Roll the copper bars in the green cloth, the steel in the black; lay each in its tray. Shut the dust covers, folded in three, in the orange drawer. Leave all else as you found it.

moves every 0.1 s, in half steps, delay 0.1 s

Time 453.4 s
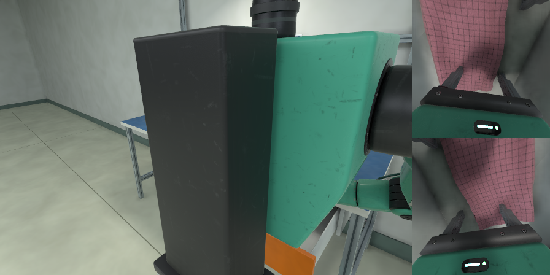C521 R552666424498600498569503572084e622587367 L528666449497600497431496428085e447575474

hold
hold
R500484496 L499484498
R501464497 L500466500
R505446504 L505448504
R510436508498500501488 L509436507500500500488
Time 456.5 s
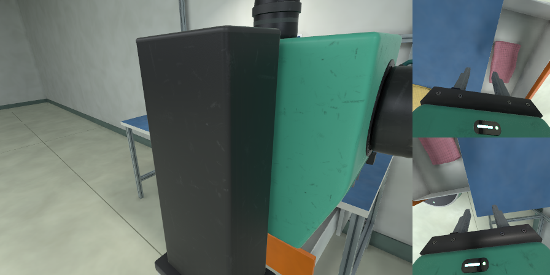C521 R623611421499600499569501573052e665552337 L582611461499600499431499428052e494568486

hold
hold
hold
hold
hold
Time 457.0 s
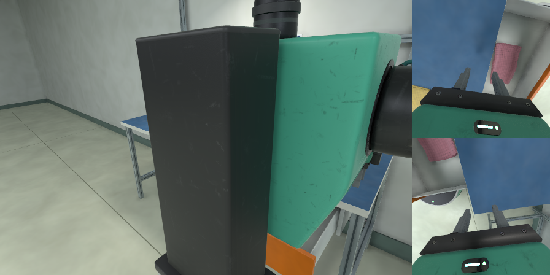C521 R624611421499600499569501572052e665552337 L583611461499600500431499428052e495568485

L498500501
R496498498
hold
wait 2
B500502500
B500509500
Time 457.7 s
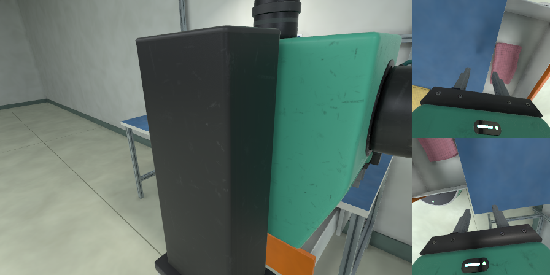C521 R624611421499600499569501572052e665552337 L583611461499600500431499428052e494568486

B501519500
R495498503 B501529500
B501537500
B501545501
B502552501
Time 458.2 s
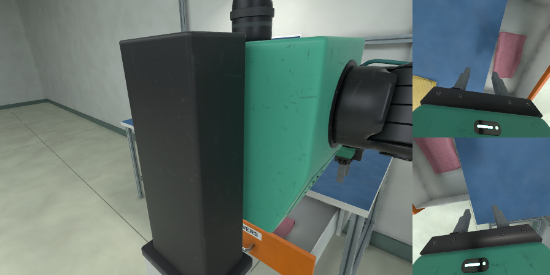C521 R612611433499600499569501573052e652552350 L570611474499600500431499428052e482568498

B502558500
B502562500
B502565501
B502567501
B502567500
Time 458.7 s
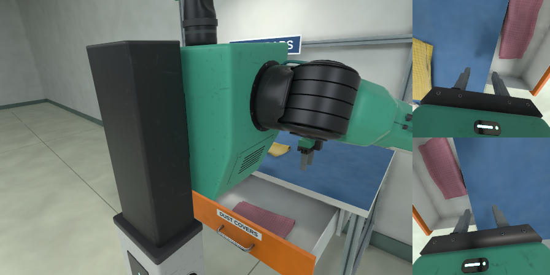C521 R587611458499600499569501573052e628552375 L546611499499600500431499427052e457568523

B502566500
B502563501
B502558501
B502552500
B502546500
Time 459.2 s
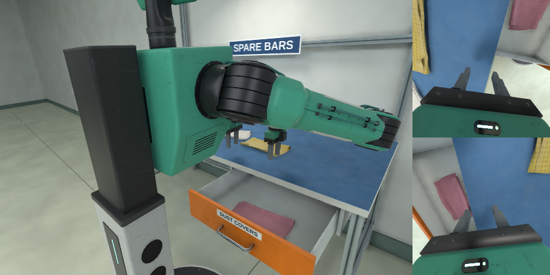C521 R563611483499600499569501573052e605552399 L522611523499600499431499427052e434568547

L501498495 B501538501
B501529501
L501498495502500499500 B501520500
B500510500
hold
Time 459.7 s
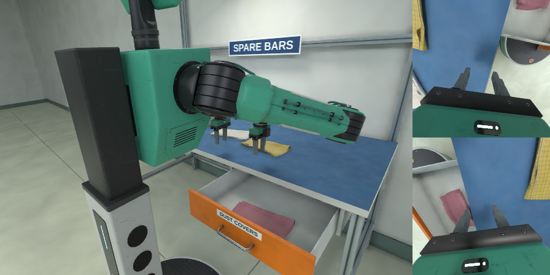C521 R553611493499600499569501573052e595552409 L512611533500600500431500427052e423568557

hold
hold
hold
R499498503 L499500503
R506500510 L513500506
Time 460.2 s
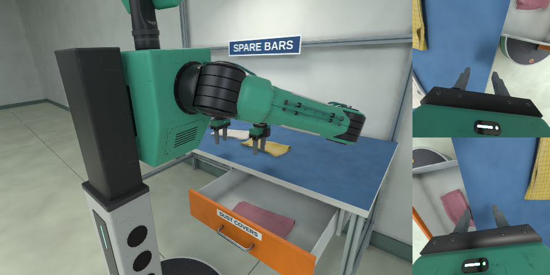C521 R553611493499600499569501573052e595552409 L512611533500600500431500427052e423568556

R515500521502502499500 L529500511
R524502533 L542502517502502499500
R529504539502502499500 L550502522
R532504544501502497500 L557504527501502497500
R534502550501502497500 L561504529501504497500
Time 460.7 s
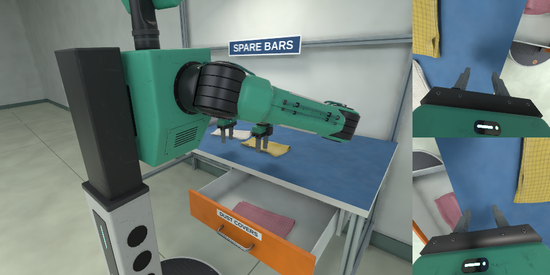C521 R560612503500600500570500572052e593552415 L524612539500600500430500428052e433567555

R535502552503502498500 L561504529
R535504549503504498500 L564504530502502496500
R535504549 L564502530502502496500
R535504549502502496500 L563504528
R533504548502502496500 L562504531503502498500
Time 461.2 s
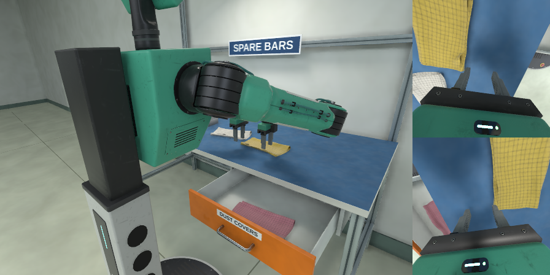C521 R570614517501600501571498570052e589551425 L542614548501600501429502430052e448564552

R532506546503504498500e483492542 L558506529503504498500
R530514540 L552512525
R526522533 L542522520501502497500
R517530520 L526526513
R508530509501500497500 L509526508
